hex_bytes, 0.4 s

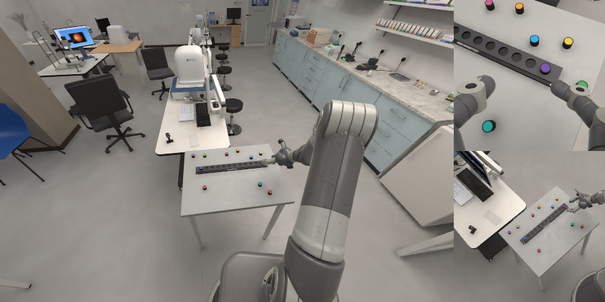R 259 744 663, -41 72 56, 85 8 52, 66, tips 0 -53 176, 30 125 157, 0 36 178, -30 125 157. Camera 898, 0 72 70, 100 0 0

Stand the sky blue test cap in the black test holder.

96D849BC76675EC8C9B408008BA8018008008008007C4801800800800
